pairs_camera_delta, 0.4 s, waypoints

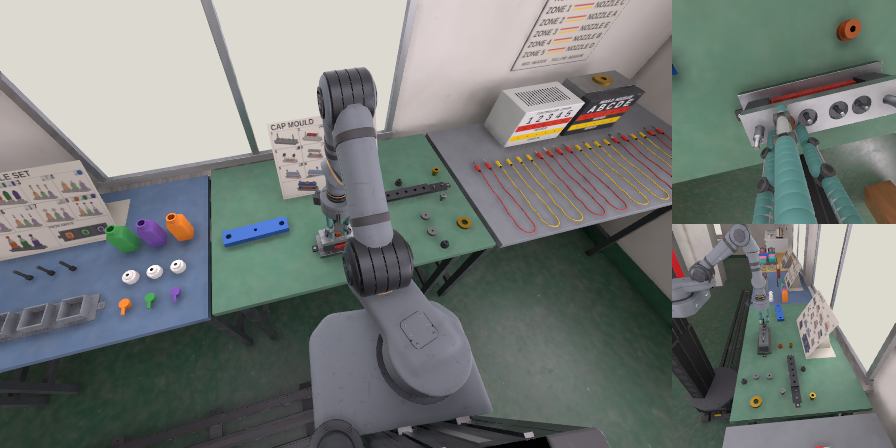R 4 23 937, 0 54 84, 71 -59 38, 34. Base. Head -8 57. Camera 893, 0 -55 -84

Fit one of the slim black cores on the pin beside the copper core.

position x=+1 y=-6 z=-9 | base forward=+0 left=+0 turn_left=+0.0
